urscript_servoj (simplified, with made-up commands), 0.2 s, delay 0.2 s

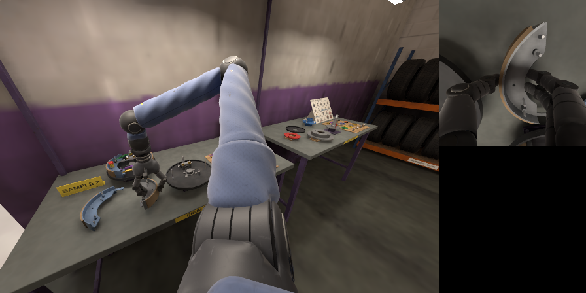R joints -17 117 6 124 -66 14 100, 536 -552 49, 0 0 -100, 84 55 0, 45, tips 0 -33 176, 15 35 178, -15 35 178. Torso joints 598. Base. Head -76 27. Camera 77 -98 576, 22 -86 -46, -97 -24 0
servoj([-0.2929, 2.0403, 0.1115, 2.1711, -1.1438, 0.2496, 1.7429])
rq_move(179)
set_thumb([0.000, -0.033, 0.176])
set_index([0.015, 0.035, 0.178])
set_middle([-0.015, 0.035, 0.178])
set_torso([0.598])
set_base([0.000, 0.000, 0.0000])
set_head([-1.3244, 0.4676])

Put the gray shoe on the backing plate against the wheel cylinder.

servoj([-0.1205, 2.0891, 0.1013, 2.1572, -1.2421, 0.3986, 1.7037])
rq_move(204)
set_thumb([0.000, 0.001, 0.162])
set_index([0.015, 0.007, 0.169])
set_middle([-0.015, 0.007, 0.170])
set_base([0.000, 0.000, -0.0001])
